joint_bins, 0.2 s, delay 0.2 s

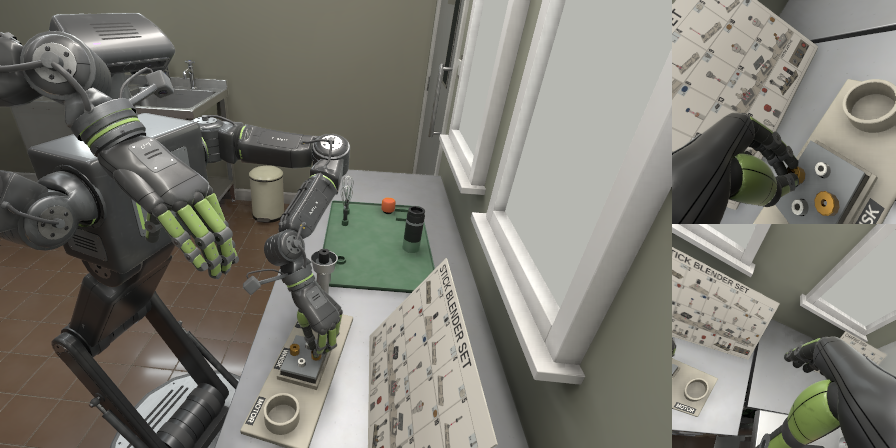R joints 2 137 28 116 120 -62 44, 391 -244 443, 0 0 -100, 100 0 0, 96, tips 15 -12 123, 21 106 124, 4 106 125, -13 107 122, -28 104 102. L joints 88 18 -110 106 42 -64 87, 463 -23 74, 1 0 -100, -95 33 -1, 2, tips 15 -38 125, 24 -55 126, 6 -54 124, -9 -40 66, -21 -39 60. Torso joints 445. Base. Camera 709 -552 721, -32 80 -51, 92 39 3

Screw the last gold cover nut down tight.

128 128 128 128 128 128 128 255 128 128 128 128 128 128 128 128 128 128 128 128 128 128 128 125 120 136 129 128 93 160 16 128 128 128 128 128 128 127 127 129 128 128 128 128 128 128 128 128 128 128
